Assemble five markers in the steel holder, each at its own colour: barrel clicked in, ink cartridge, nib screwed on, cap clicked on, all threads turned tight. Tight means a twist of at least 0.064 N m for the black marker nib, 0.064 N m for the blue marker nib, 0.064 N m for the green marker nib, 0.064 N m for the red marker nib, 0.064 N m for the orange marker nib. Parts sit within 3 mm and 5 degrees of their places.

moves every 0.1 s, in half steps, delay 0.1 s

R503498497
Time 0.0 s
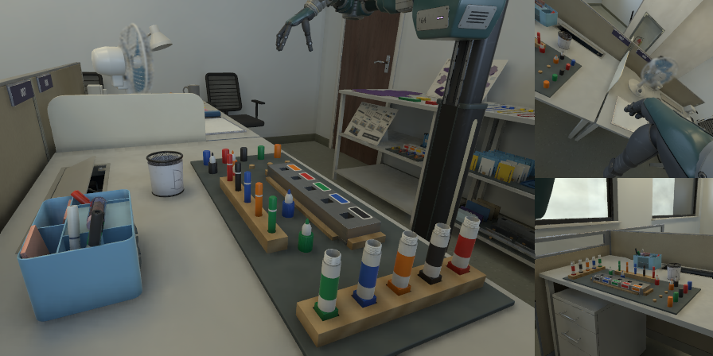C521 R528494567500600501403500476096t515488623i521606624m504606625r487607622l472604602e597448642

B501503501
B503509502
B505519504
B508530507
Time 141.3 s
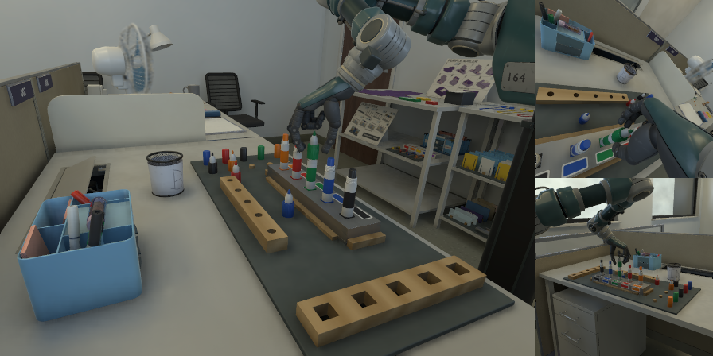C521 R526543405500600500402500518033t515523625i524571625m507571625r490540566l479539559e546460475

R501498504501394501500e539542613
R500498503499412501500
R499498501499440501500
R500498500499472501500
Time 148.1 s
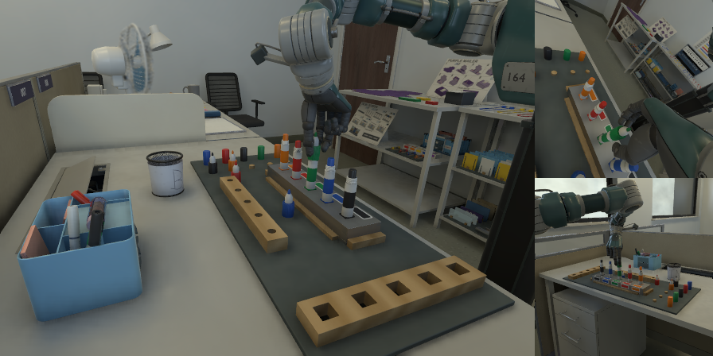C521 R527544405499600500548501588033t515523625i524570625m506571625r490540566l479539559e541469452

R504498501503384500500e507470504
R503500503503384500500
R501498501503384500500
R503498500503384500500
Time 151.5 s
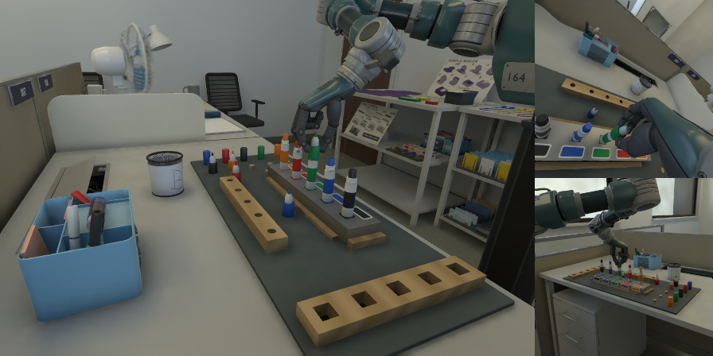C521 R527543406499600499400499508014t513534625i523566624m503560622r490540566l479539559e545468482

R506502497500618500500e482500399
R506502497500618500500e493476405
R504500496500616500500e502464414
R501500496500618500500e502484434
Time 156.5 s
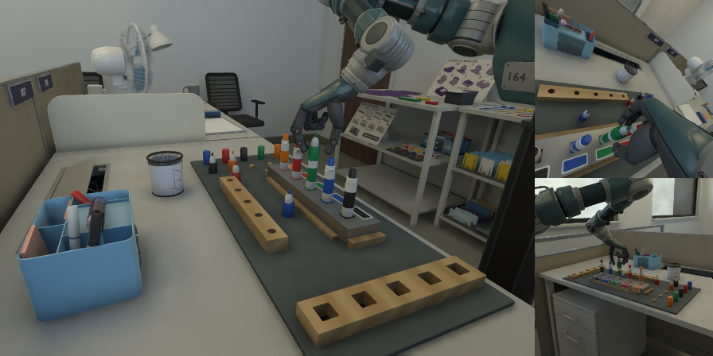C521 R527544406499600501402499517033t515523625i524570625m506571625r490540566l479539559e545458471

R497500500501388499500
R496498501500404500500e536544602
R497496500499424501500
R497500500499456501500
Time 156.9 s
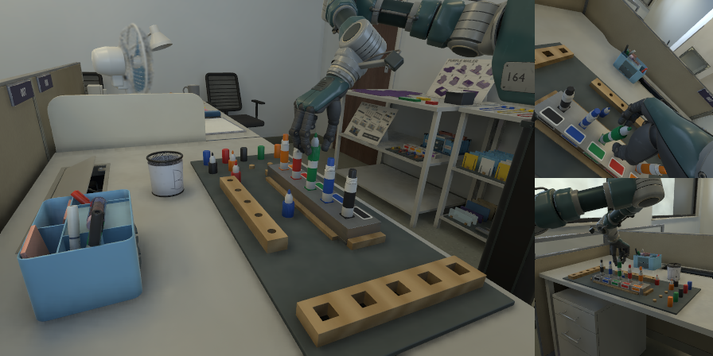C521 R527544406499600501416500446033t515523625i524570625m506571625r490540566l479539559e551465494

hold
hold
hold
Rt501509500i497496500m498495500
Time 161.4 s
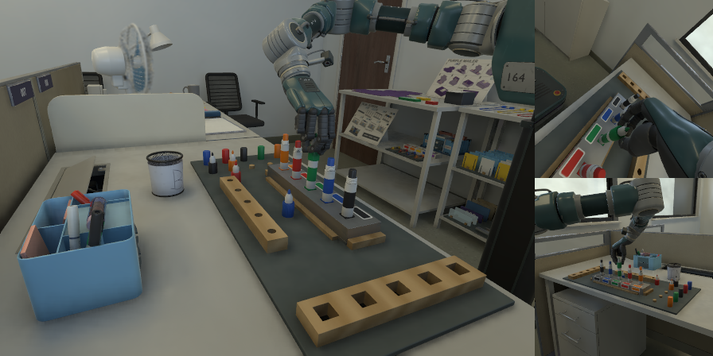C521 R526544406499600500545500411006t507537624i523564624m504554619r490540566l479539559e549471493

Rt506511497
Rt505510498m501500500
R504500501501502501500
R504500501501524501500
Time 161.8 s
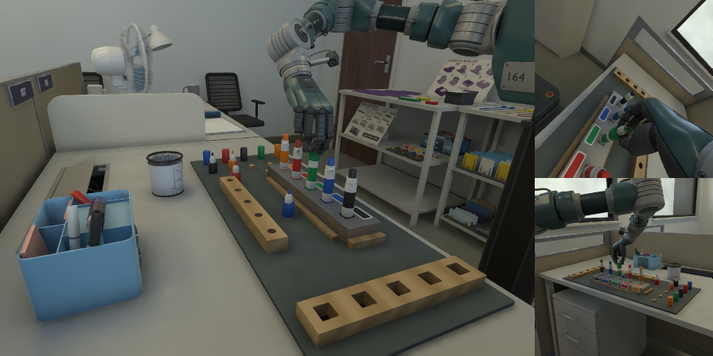C521 R526544406500600500539500408005t507538624i523563624m505553619r490540566l479539559e550470494

R503500503500546503500
R504500504500558503500t505511497m500498498e521484530
R506500503500556500500t504512497m500496497
R504500501500536500500m500495497e511490514
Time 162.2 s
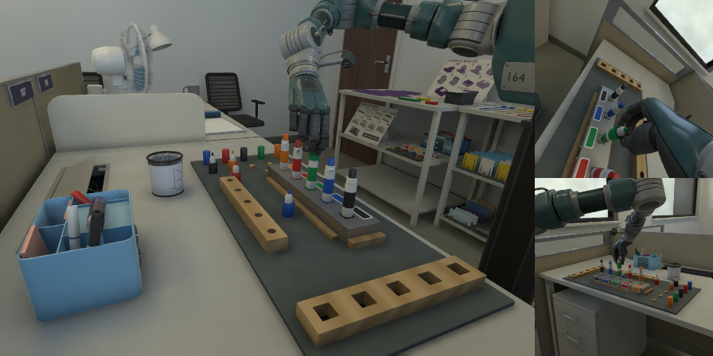C521 R526544406499600500507500400002t505541623i523563624m505553618r490540566l479539559e553468498

R506498500501514501500t505511497
R506500500t505511497
Rt505512497
Rt508498500i501500502m501509507
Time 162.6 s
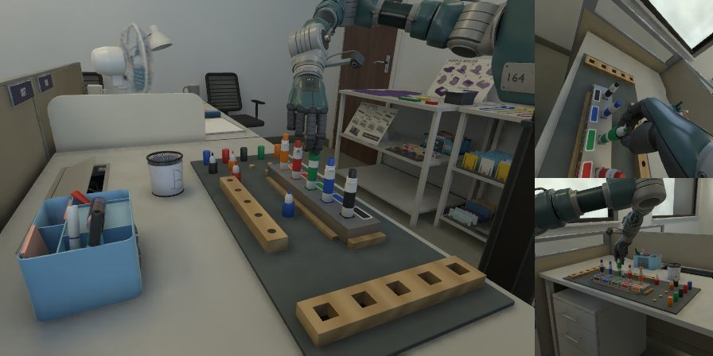C521 R526544406499600499496499400001t505542623i523562624m505553618r490540566l479539559e554466500

Rt510484501i501506502m501515507
Rt511475500i501513502m501520506
Rt512474499i501514500
Rt506486499i500506500
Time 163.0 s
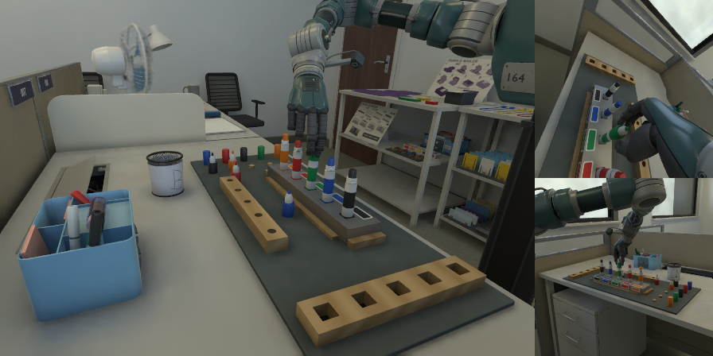C521 R526544406499600500496500400031t514524624i524571626m506569625r490540566l479539559e554466500

Rt500499501
R501496499t497504502i499498500
R503480500t497505501
R501460501500496500500i500499500
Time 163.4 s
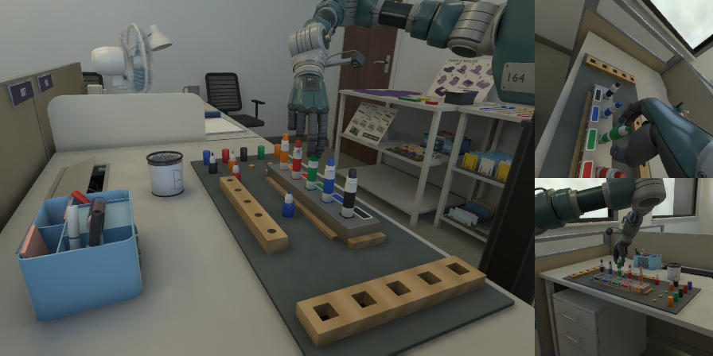C521 R526544406499600500496500400040t516518625i524574626m506573626r490540566l479539559e554466499

R496434504500480500500
R487422507501458501500
R480442511503432500500
R473476515501414499500
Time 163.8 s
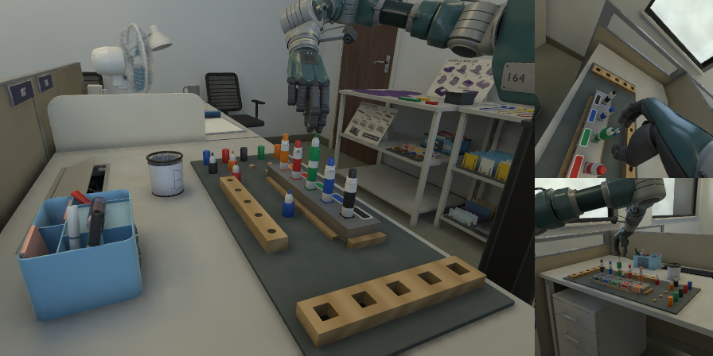C521 R524531408498600500517501401038t515520624i524573626m506573626r490540566l479539559e555465501

R467502515501404499500
R466514517500402500500
R469520517501402501500
R470520518503402500500e465514402
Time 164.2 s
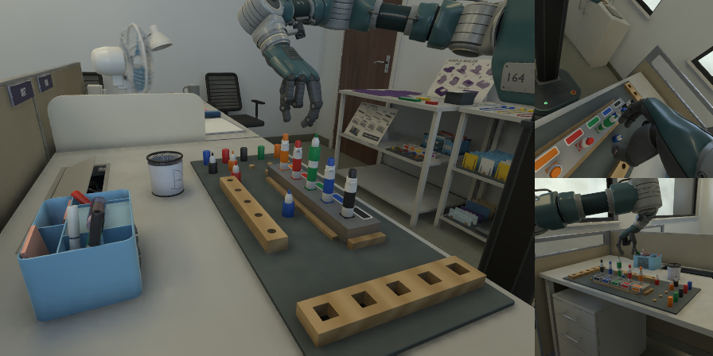C521 R516531411499600499575500434038t515520624i524573626m506573626r490540566l479539559e547470488

R469520520504402501500e469510398
R466520520504402501500e478512401
R467522521504402501500e484516409
R467520521503402503500e489508421
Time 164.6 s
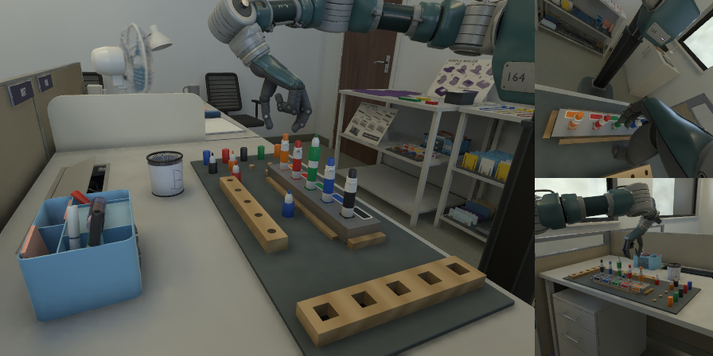C521 R509535416500600499600500498038t515520624i524573626m506573626r490540566l479539559e541473469

R467518521503402503500
R466518520504402504500e499488445
R465520521504402504500e500484460
R465518521504400504500e502484482
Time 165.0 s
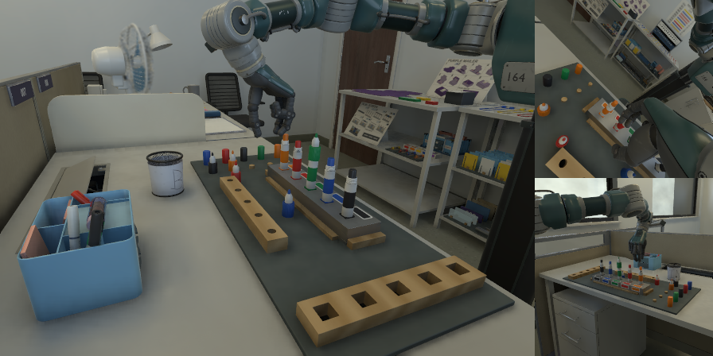C521 R502540420500600499578501562038t515520624i524573626m506573626r490540566l479539559e540473456

R466518522506400503500e503484500
R465518521503402503500
R465518521503402503500
R465518521503402503500
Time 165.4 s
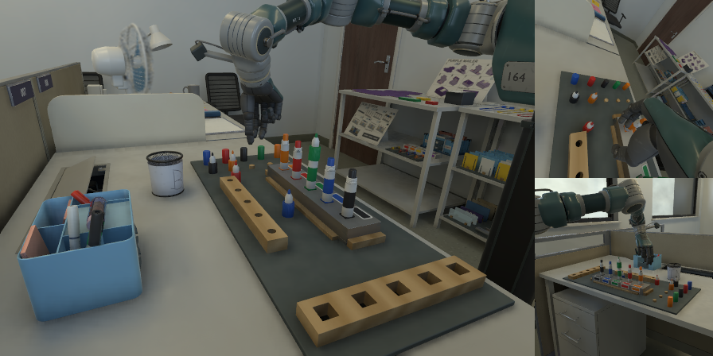C521 R494544424499600500519500598038t515520624i524573626m506573626r490540566l479539559e541469456

R465516521501402501500
R466518520503404500500e508500565
R470524518501414501500e507516567
R474530514501426501500e508532568
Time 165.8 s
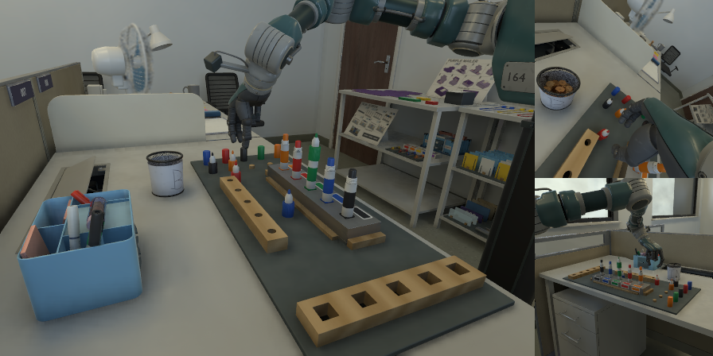C521 R487548429500600501451499587038t515520624i524573626m506573626r490540566l479539559e542466467

R486530508501452501500e505530545
R496528504499478501500e501524521
R500518497499494501500
R501510499
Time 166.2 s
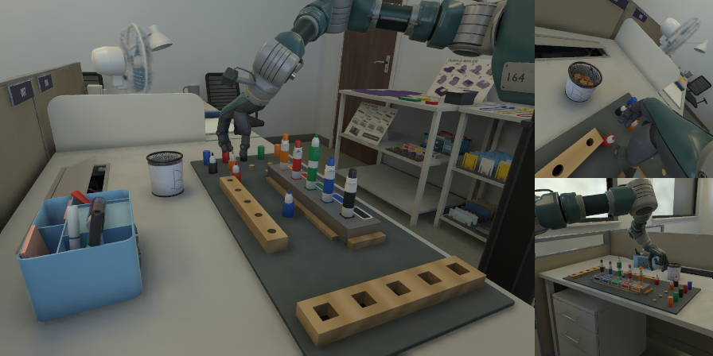C521 R484554430499600500428500569038t515520624i524573626m506573626r490540566l479539559e543471476

hold
hold
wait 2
R504504499
R504512499
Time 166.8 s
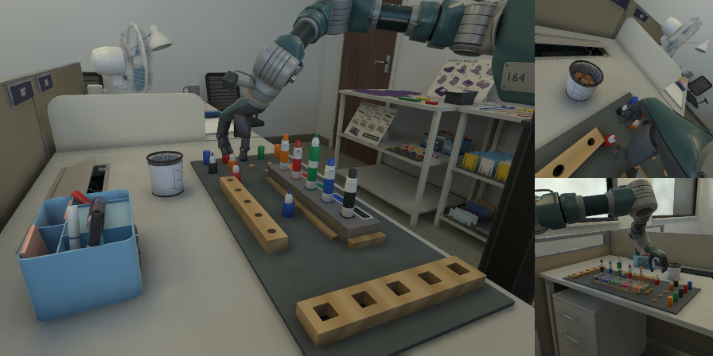C521 R484555430499600500428499569038t515520624i524573626m506573626r490540566l479539559e543472476

R507522499
R504526499501500499500
R504530499
R504532499500500500500
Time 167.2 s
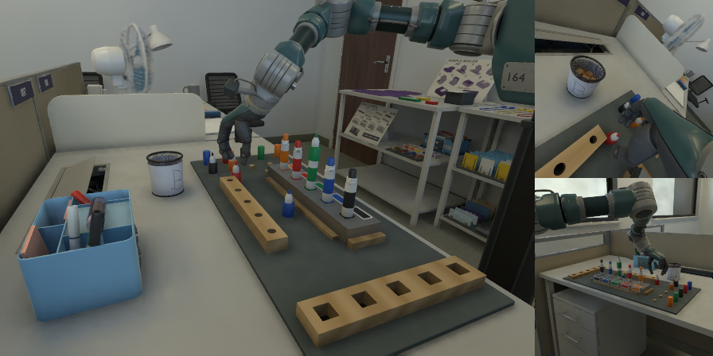C521 R484559430500600500428499570038t515520624i524573626m506573626r490540566l479539559e543474475

R504532499
R503530500
R501522499
R503518500
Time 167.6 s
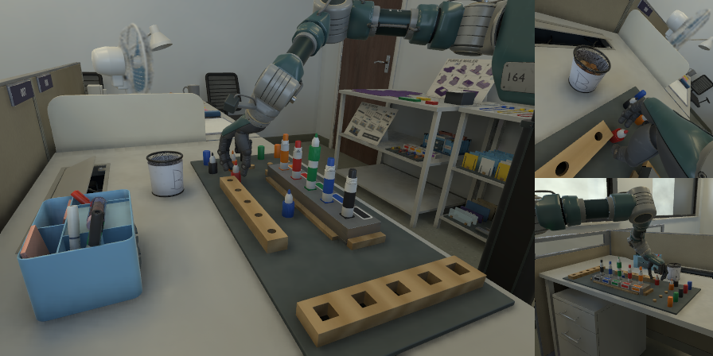C521 R484566430500600500428500569038t515520624i524573626m506573626r490540566l479539559e542478474

hold
hold
hold
hold
Rt501507500i497495500m498495500
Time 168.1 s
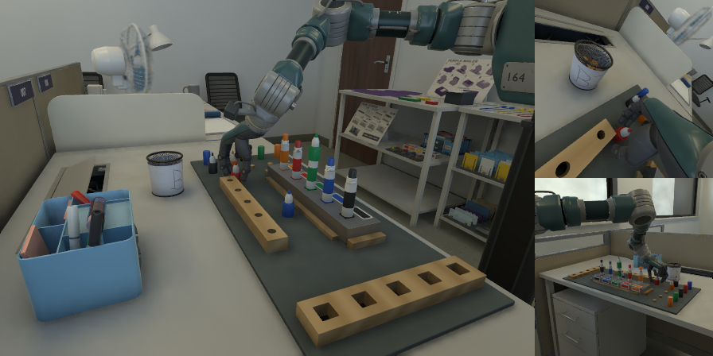C521 R484568430500600500428499570038t515520624i524573626m506573626r490540566l479539559e542479473

Rt500510500i499496500
Rt500510500i499492498m498492497
Rt501510499i500492498m499492497
Rt501510499i500492498m500492497
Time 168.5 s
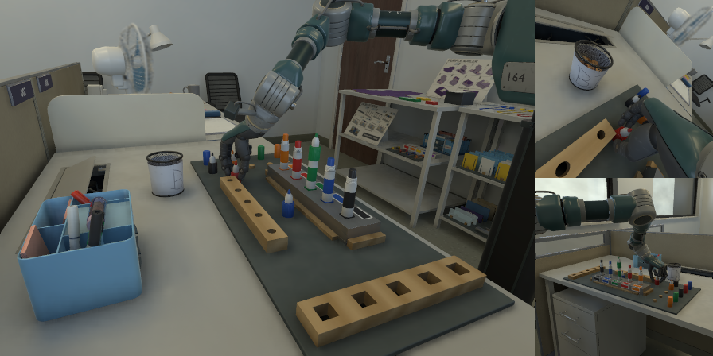C521 R484568430500600500428499570021t515530624i522567625m504566624r490540566l479539559e542479473

Rt501511499i500493499m500494498
Rt501512498i499493498m500493497
Rt501515497i499493498m500493497
Rt500515496
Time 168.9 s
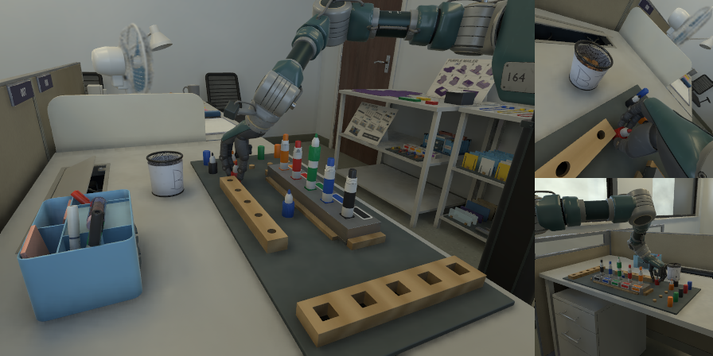C521 R484568430500600500428500569016t516532625i522563624m504563623r490540566l479539559e542479473

Rt499516496
Rt498516496
hold
R503498500
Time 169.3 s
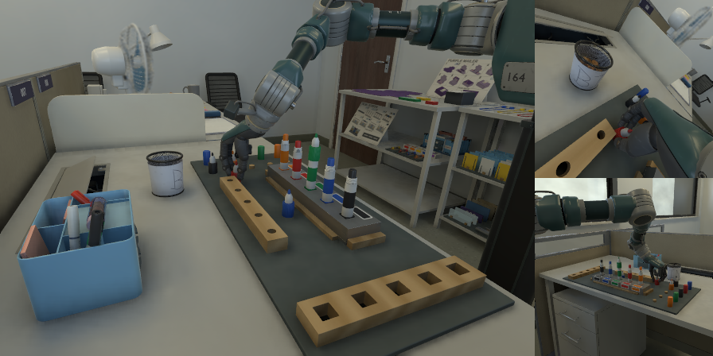C521 R484568430500600500428500569015t514532626i522563624m503563623r490540566l479539559e542479473

R503482500
R504460499500498500500
R510432496500490500500
R518416496500480500500
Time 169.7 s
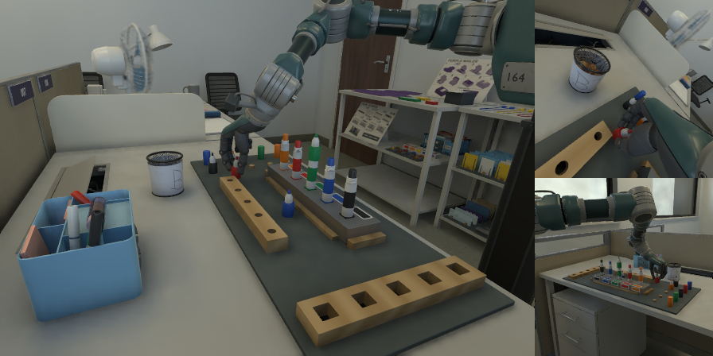C521 R485563430500600500427500569015t513533626i522563624m503563623r490540566l479539559e542477474

R534412492500464500500
R548420489500448500500
R562434483501430499500
R572450482501420499500
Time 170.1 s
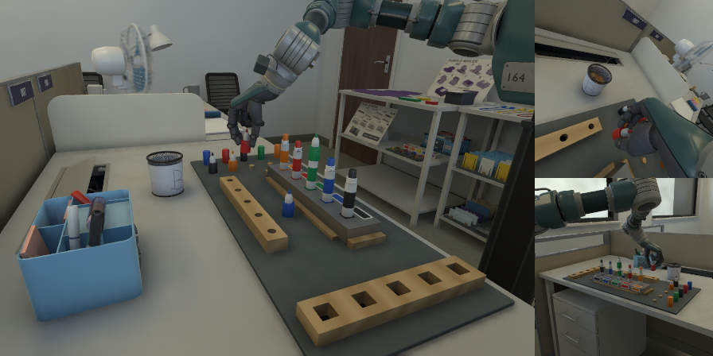C521 R492546428500600500410500544015t513533626i522563624m503564623r490540566l479539559e547468485

R576464481500414500500e546506587
R576470481500414500500e548514582
R574472481500414500500
R572474479501416499500
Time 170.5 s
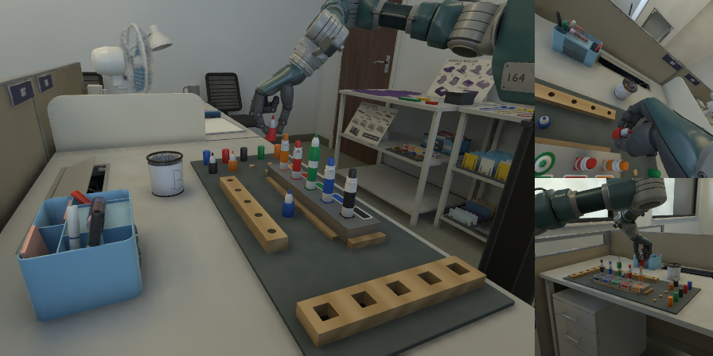C521 R508538424500600500401500484015t513533626i522563624m503564623r490540566l479539559e556467502

R564480482501428499500
R551484486500442500500
R533496490499462499500
R517506494499480499500
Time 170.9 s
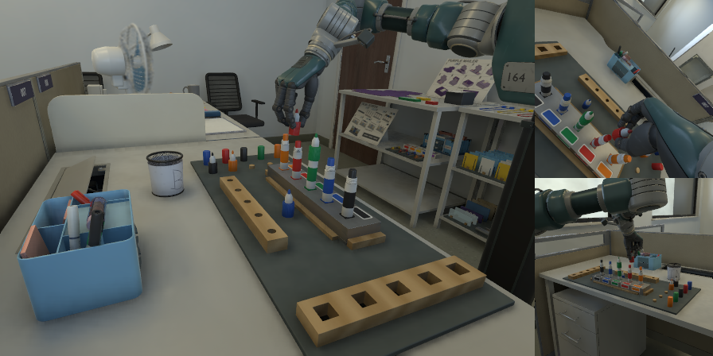C521 R519534421499600500420500440015t513533626i522563624m503564623r490540566l479539559e563469512

R509510497
R504508499500498500500
hold
hold
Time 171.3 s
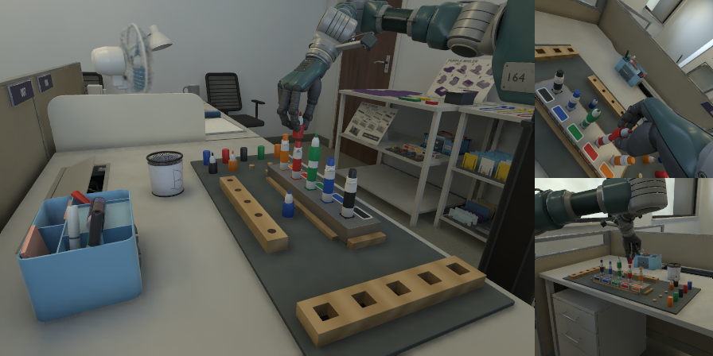C521 R521536420500600500424500435015t513533626i522563624m503564623r490540566l479539559e564470513

hold
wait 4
R504500499503500497500
R504504496504500493500
R504506496506500492500
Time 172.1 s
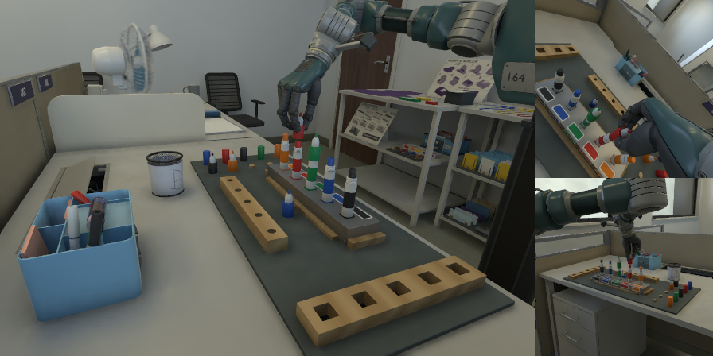C521 R521536420501600501424502435015t513533626i522563624m503564623r490540566l479539559e564470513

R503508497504500493500
R501510499
R503514500501500499500
R503516500
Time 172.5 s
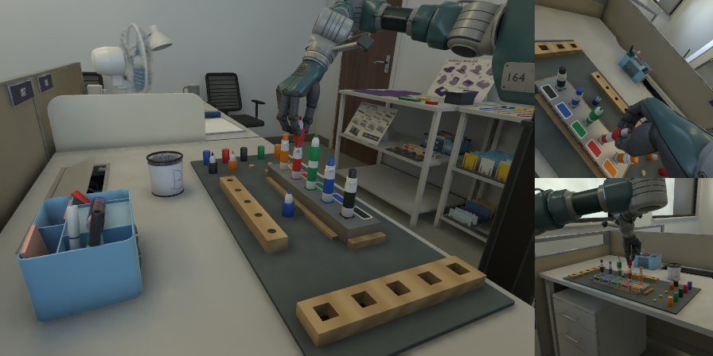C521 R521538420505600503424506435015t513533626i522563624m503564623r490540566l479539559e562470511

R503518497
R501518499e497500497
R501516499500504500500
R501510499500528500500
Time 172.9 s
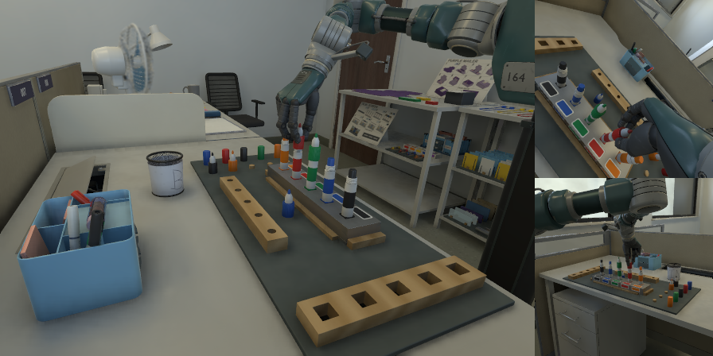C521 R521542420506600504424507436015t513533626i522563624m503564623r490540566l479539559e561470510

R504506499500556500500
R503506497500586500500e469510463
R501506499500608500500
R501504499500618500500
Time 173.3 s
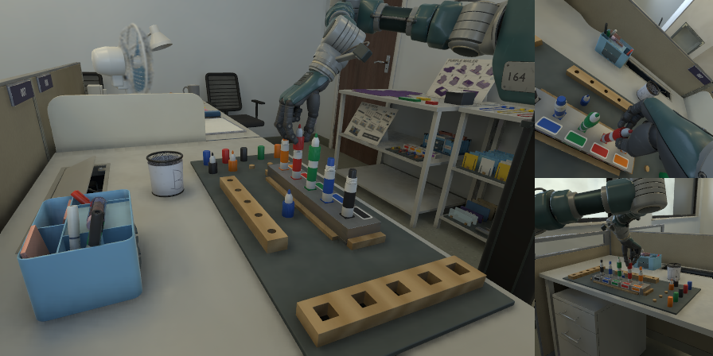C521 R521543420507600500403507476015t512533626i522563624m503564623r490540566l479539559e557470506

R501504499501620501500
R503504500501620501500e454492402
R501504501500618500500e464488406
R503504503500618500500
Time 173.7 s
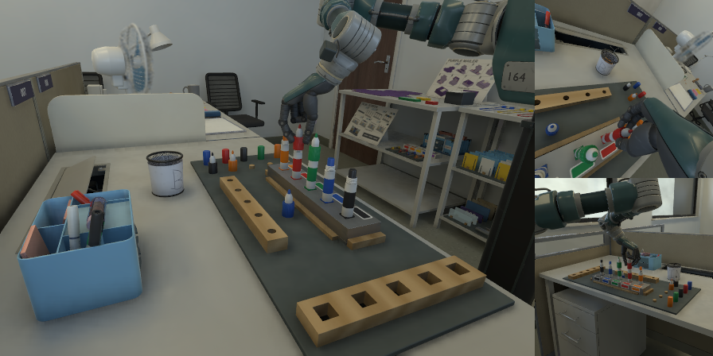C521 R520543420505600495418507557015t512533626i522563624m503564623r490540566l479539559e548469488

R503504503501620499500e478504429
R504504501501620499500e485490433
R504504501501618499500e490490448
R504502501500618500500
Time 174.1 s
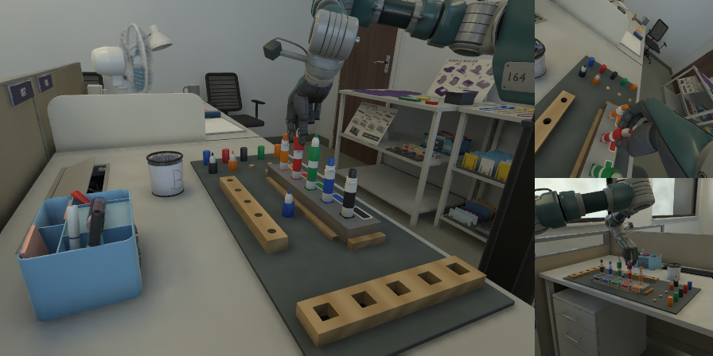C521 R519543420500600493488507599015t512533626i522563624m503564623r490540566l479539559e543468473

R504504501500620500500
R506504500499620499500
R507504501499618499500e499522513
R507504501499618499500
